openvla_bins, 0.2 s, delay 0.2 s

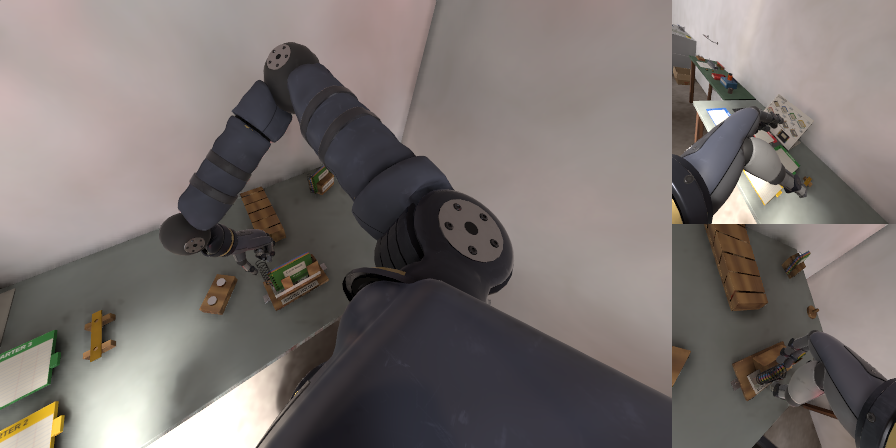R -195 101 577, 15 77 62, 43 -61 66, 31, tips 15 24 124, 24 69 125, 6 70 126, -10 41 58, -22 41 53. L -477 316 7, -21 -42 88, 97 -1 23, 96, tips 15 12 123, 21 -106 124, 4 -106 125, -13 -107 122, -28 -104 102. Base. Head -57 52. Camera 1490, 0 -62 -78

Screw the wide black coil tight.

128 129 128 115 62 75 87 128 128 128 128 128 128 128 128 128 128 128 129 128 128 128 128 128 128 128 128 128 255 128 128 128 128 128 128 128 128 128 128 128 128 128 128 128 128 128 128 128 128
